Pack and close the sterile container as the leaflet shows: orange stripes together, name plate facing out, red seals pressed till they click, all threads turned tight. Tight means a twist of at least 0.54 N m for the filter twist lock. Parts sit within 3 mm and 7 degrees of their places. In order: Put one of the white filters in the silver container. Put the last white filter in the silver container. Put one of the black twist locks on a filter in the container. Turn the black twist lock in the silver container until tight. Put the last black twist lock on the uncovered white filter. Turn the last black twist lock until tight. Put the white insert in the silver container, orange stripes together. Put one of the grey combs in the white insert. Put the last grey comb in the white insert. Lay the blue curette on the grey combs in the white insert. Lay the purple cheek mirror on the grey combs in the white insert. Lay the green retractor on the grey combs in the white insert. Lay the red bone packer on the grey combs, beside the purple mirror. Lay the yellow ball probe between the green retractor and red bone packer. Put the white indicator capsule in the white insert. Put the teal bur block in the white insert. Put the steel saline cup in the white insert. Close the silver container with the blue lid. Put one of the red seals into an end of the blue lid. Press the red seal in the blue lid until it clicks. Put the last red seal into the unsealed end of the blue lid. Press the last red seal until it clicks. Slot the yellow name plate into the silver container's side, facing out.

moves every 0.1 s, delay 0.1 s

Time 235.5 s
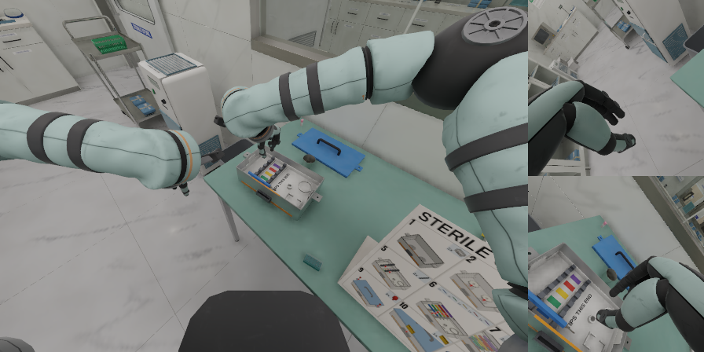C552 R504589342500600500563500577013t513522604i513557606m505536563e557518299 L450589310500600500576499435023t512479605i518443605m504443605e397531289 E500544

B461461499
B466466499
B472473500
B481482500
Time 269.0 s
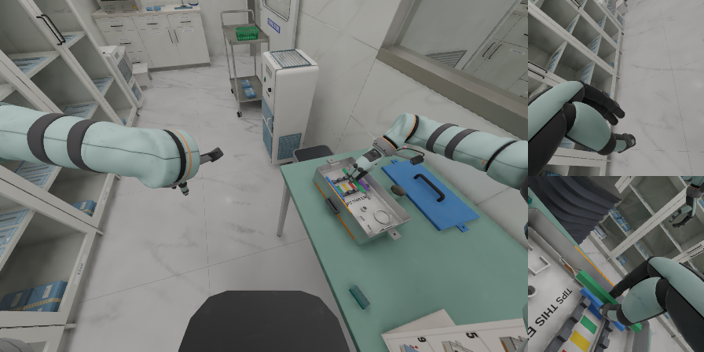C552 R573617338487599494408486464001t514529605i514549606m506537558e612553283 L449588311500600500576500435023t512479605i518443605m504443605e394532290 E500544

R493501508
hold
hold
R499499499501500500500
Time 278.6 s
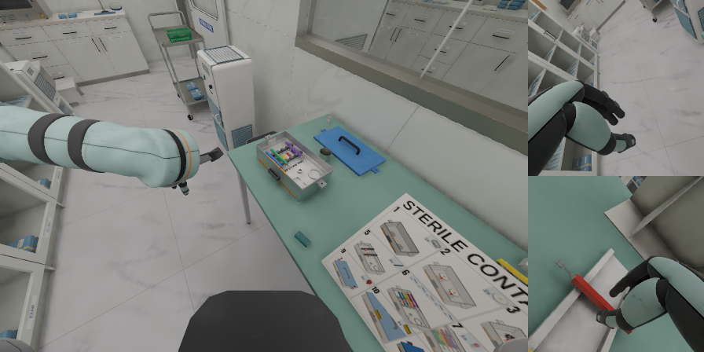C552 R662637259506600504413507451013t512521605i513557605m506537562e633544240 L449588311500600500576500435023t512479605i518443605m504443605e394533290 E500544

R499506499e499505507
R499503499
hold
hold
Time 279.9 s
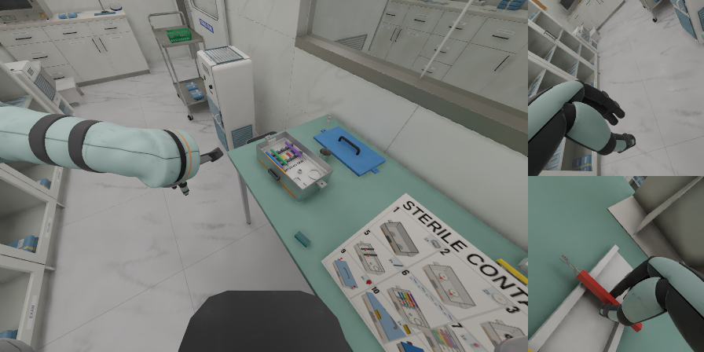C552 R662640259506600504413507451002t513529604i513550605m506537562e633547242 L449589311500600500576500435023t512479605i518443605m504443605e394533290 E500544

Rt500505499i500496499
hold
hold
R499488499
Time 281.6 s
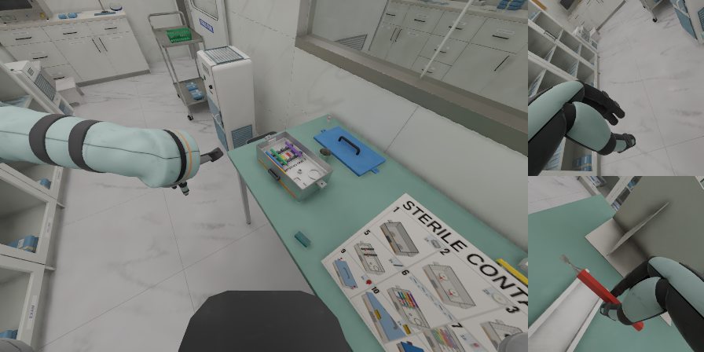C552 R661612259506600503413507451000t513531604i513550605m506537559e631529232 L449589311500600500576500435023t512479605i518443605m504443605e394533290 E500544

B519516485
B529524478
B537531471
B542536466
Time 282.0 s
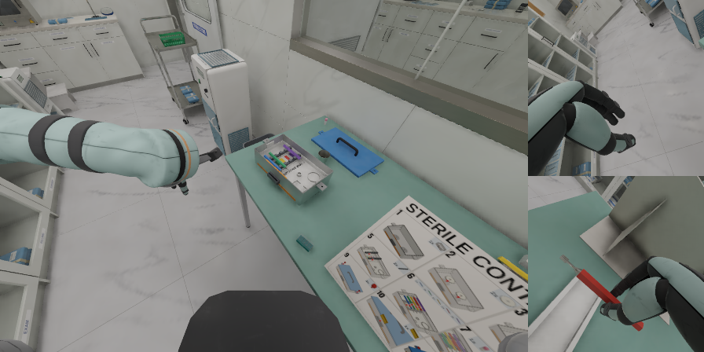C551 R660613260506600503413507451000t513531604i513550605m506537559e629529234 L448588312500600500576500435023t512479605i518443605m504443605e391534292 E500544

B546539464
B547539463
B545537464
B542535467
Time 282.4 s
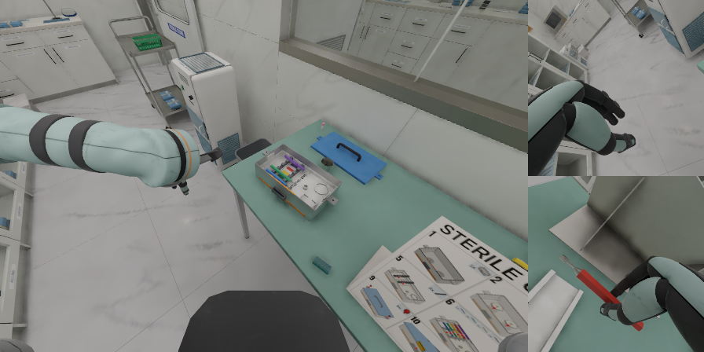C552 R662612259506600503413507451000t513531604i513550605m506537559e632529232 L449589312500600500576500435023t512479605i518443605m504443605e394533290 E500544

B537531471
B528524477
B519516485
B509508493
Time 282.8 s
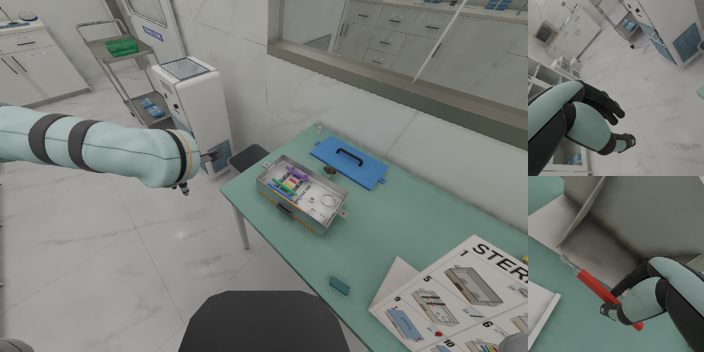C552 R662612258506600503413507451000t513531604i513550605m506537559e632529230 L449589311500600499576499435023t512479605i518443605m504443605e395533289 E500544

hold
hold
hold
hold
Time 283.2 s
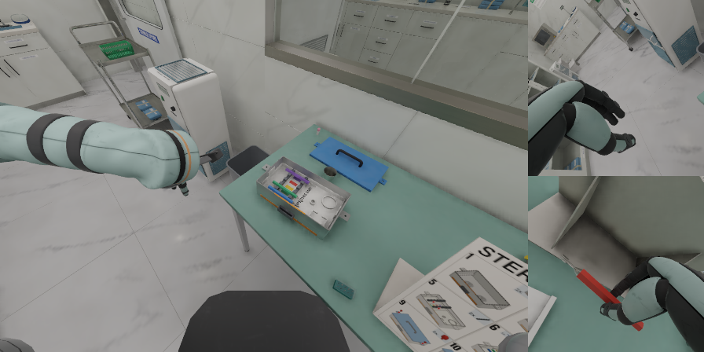C552 R661612258506600503413507451000t513531604i513550605m506537559e631529232 L449588311500600500576500435023t512479605i518443605m504443605e394532290 E500544

hold
hold
hold
hold
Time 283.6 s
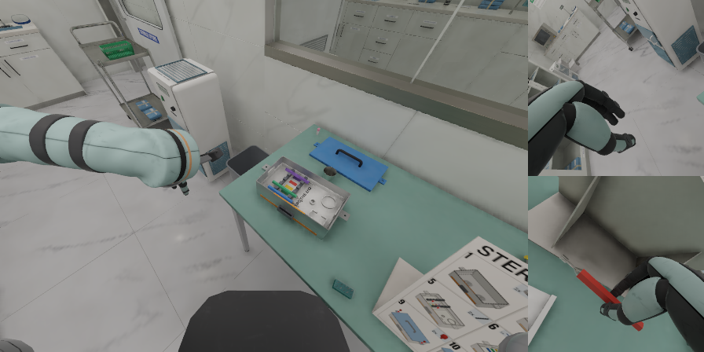C552 R661612259506600503413507451000t513531604i513550605m506537559e631529232 L449589311500600499576500435023t512479605i518443605m504443605e394533290 E500544

hold
R493498510
R486498522500499500500
R480498533501497499500
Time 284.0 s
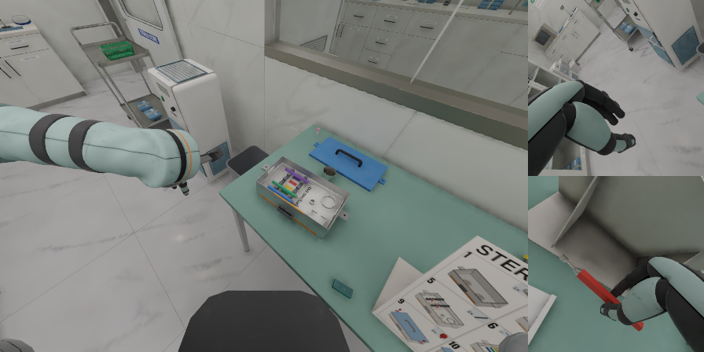C552 R660612261506600503413507451000t513531604i513550605m506537559e631530233 L449588311500600500576500435023t512479605i518443605m504443605e393533291 E500544

R474498541501497499500
R470498544500497500500
R468498544500497500500
R467499544501497499500
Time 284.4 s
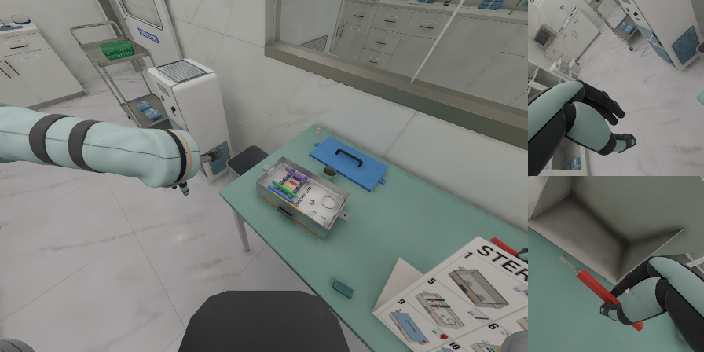C552 R650612278507600503415507447000t513531604i513550605m506537559e631533238 L449589311500600500576500435023t512479605i518443605m504443605e394533290 E500544

R465499543502497499500
R463498541501497500500
R461498540501496500500
R460498539501496500500
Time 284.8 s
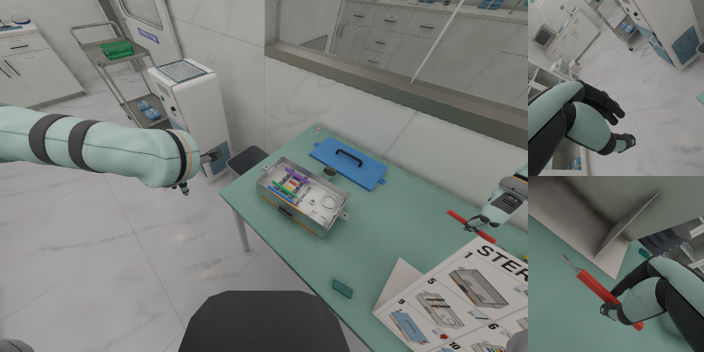C552 R635613298508600504418509443000t513531604i513550605m506537559e630538248 L449589311500600500576500435023t512479605i518443605m504443605e394533290 E500544

R459498536501497500500
R457498534501497500500e488508531
R455499533501497499500
R454498532502496499500
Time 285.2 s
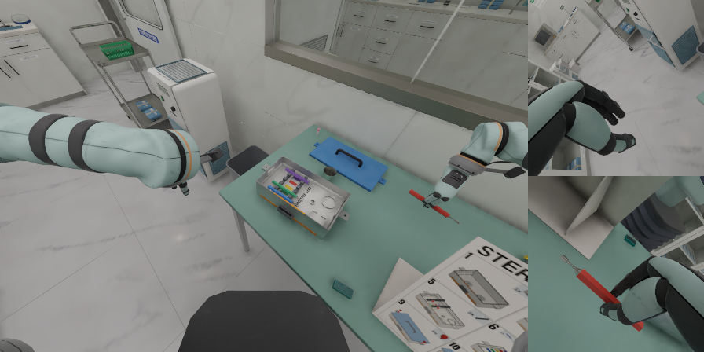C552 R617613315508600505421509439000t513531604i513550605m506537559e626542261 L449589311500600500576500435023t512479605i518443605m504443605e394533290 E500544

R453498529501496500500
R451498527501497500500
R450499525501497500500
R449499523501497500500
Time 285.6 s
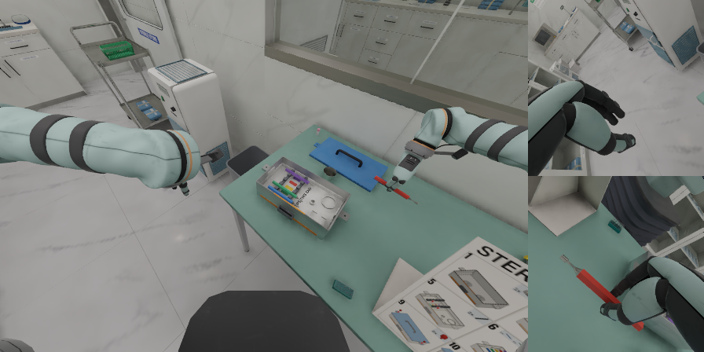C552 R597613329509599507425511435000t513531604i513550605m506537559e619547275 L449589311500600500576500435023t512479605i518443605m504443605e394533290 E500544

R449498521501496500500
R448498519501496500500
R447499517501497499500
R446498514502497499500
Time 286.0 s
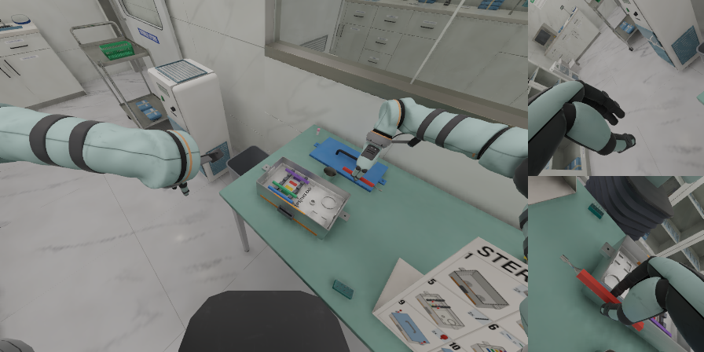C552 R574613339509599508429511430000t513531604i513550605m506537559e607550287 L449589311500600500576500435023t512479605i518443605m504443605e394533290 E500544

R445498512502497500500
R445499511501497500500
R446500509501497500500
R448503507501497500500
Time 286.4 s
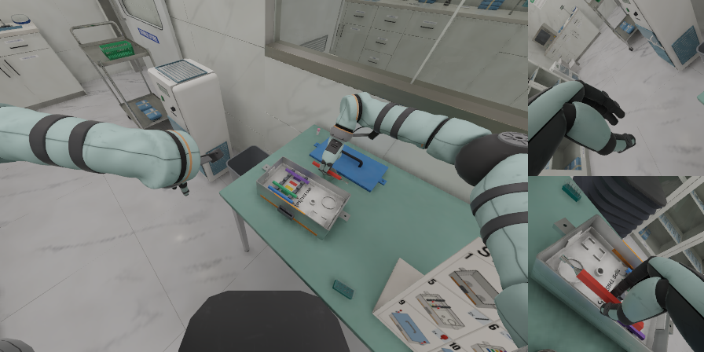C552 R550613346510599509433513427000t513531604i513550605m506537559e592553298 L449589311500600500576500435023t512479605i518443605m504443605e394533290 E500544

R453505505501497500500
R466509502
R479510500501499501500
R491506499501499501500
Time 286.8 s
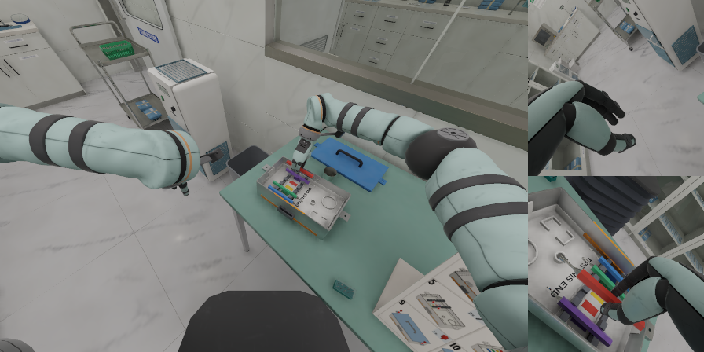C552 R530616349510599510436514425000t513531604i513550605m506537559e576556303 L449589311500600500576500435023t512479605i518443605m504443605e395533290 E500544

hold
hold
hold
hold
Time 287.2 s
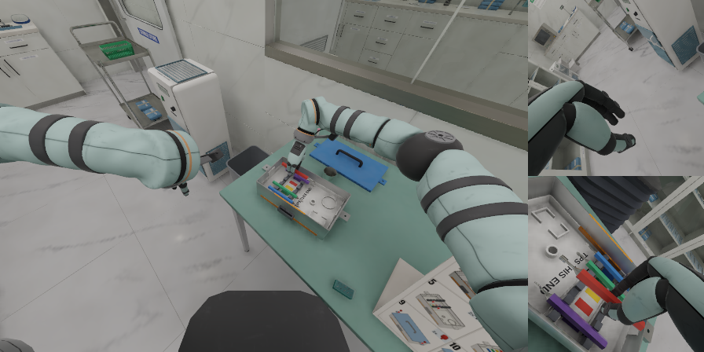C552 R527618349509599511436514424000t513531604i513550605m506537559e574557304 L449589311500600500576500435023t512479605i518443605m504443605e394533290 E500544

hold
R501499499
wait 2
R501498498
hold
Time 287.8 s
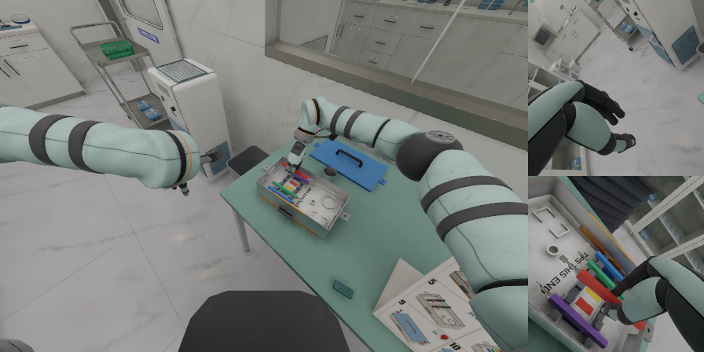C552 R528618349509599511436514424000t513531604i513550605m506537559e574557304 L449589311500600500576500435023t512479605i518443605m504443605e394533290 E500544

hold
R501509498499501498500
R501519498497502497500
R501522498
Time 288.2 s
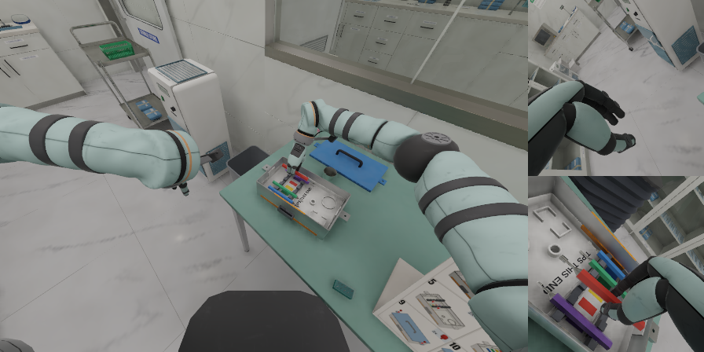C552 R528621349511599509436514425000t513531604i513550605m506537559e573558304 L449589311500600500576500435023t512479605i518443605m504443605e394533290 E500544

R500520498
R500515499
R501510499t500502500
R500505498t500501500i500499500
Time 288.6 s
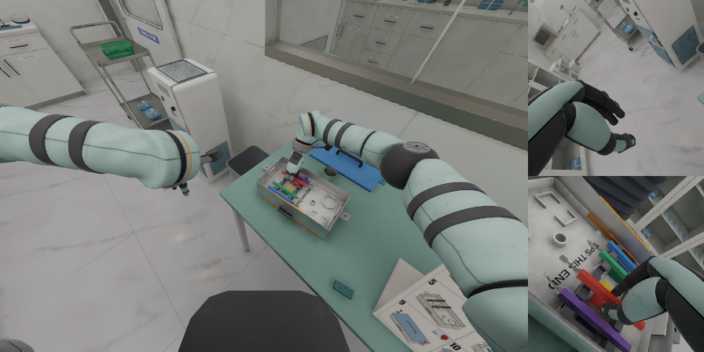C552 R528630349512599508435513425000t513531604i513550605m506537559e569563304 L449589311500600500576500435023t512479605i518443605m504443605e394533290 E500544

Rt500499500i500501500
Ri500502500
Rt500498500i500502500
Rt500497500i500503500
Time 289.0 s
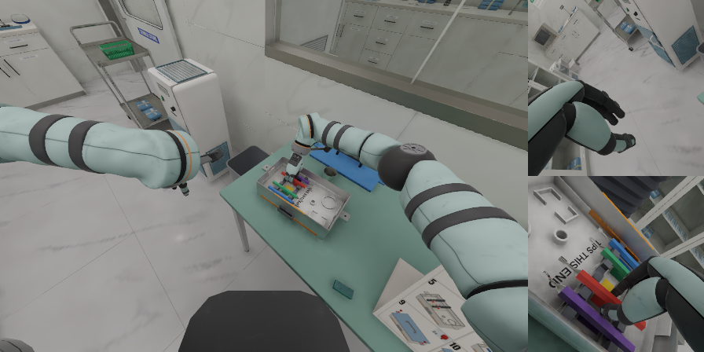C552 R528631349512599508435514425001t513530604i513551605m506537559e568564303 L449589311500600500576500435023t512479605i518443605m504443605e394533290 E500544

R501498498t500496500i500503500
hold
hold
Ri499500500
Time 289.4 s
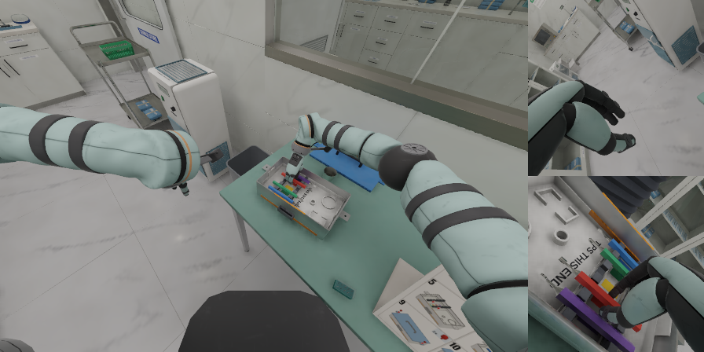C552 R528631349512599508435514425006t512527604i513554605m506537559e569564303 L449589311500600500576500435023t512479605i518443605m504443605e394533290 E500544

Ri500499500
hold
R500496499
R500494499t501498500
R501491498
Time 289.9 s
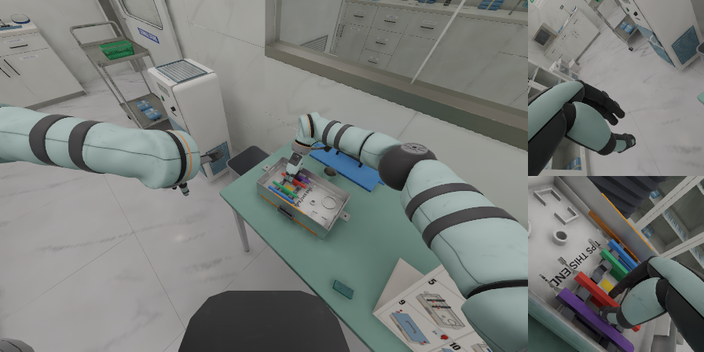C552 R528630349512599508435514425006t513526604i513553605m506537559e568564304 L449589311500600500576500435023t512479605i518443605m504443605e394533290 E500544

R501487498t500499500
R500485498t500499500i500501500m500500501
R501490498m500500502
hold
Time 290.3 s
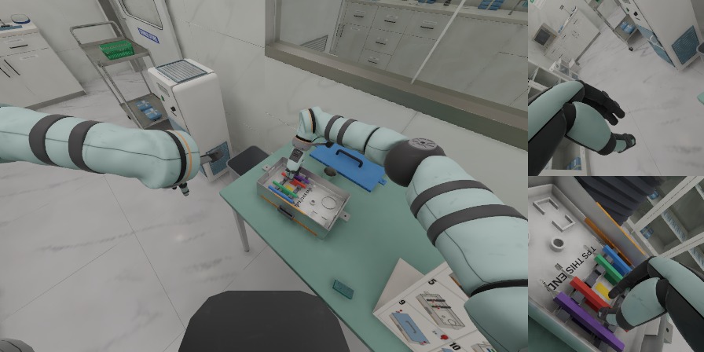C552 R528626349512599508435514425008t513525604i513554605m506537559e570561304 L449589311500600500576500435023t512479605i518443605m504443605e394533290 E500544

Rt500499500m499500502
hold
R500497498t500497500i500503500m500500502
R500491498499500501500
R500483499498500502500m500500501
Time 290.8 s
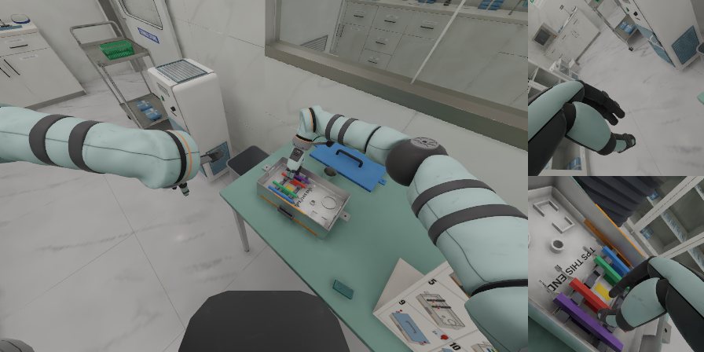C552 R528625349511599508435513425011t513523604i513556605m505536562e571561304 L449589311500600500576500435023t512479605i518443605m504443605e394533290 E500544

R501476499497500505500
R502473499495500507500i499500500
R502477499495500506500
R501483498497500505500
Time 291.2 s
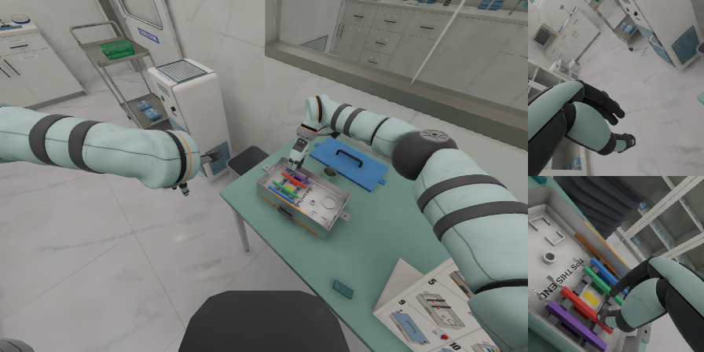C552 R528615349504600502435504425013t513521604i513557605m505536562e572557304 L449589311500600500576500435023t512479605i518443605m504443605e394533290 E500544

R500490498
R500496498499500501500
hold
hold
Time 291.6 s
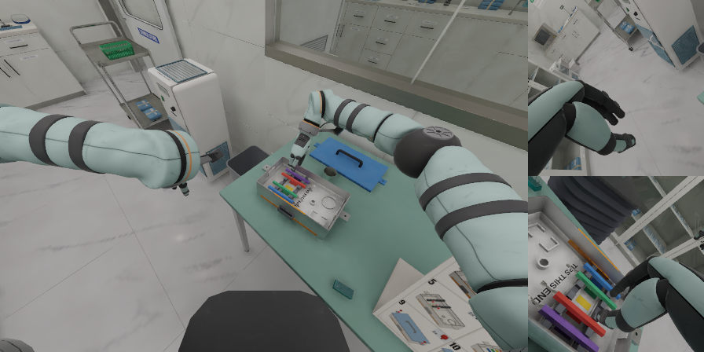C552 R528612349500600500434500425013t513521604i513557605m505536562e572555304 L449589311500600500576500435023t512479605i518443605m504443605e394533290 E500544

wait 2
B498497497
B492489488
B483478475
B474467463
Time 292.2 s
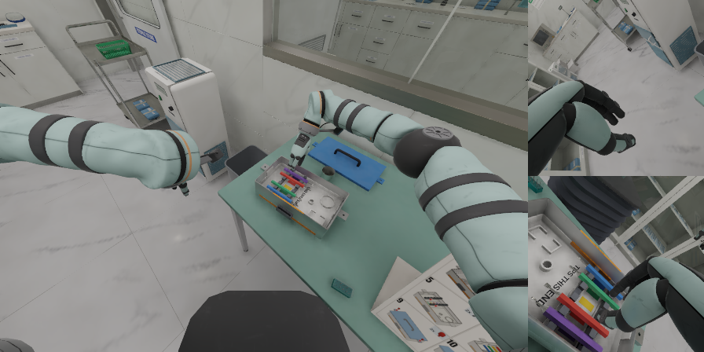C552 R529612348501600499434500424013t513521604i513557605m505536562e574555303 L449589311501600499576499435023t512479605i518443605m504443605e396533289 E500544

B467460455
B464456451
B465456450
B468460454
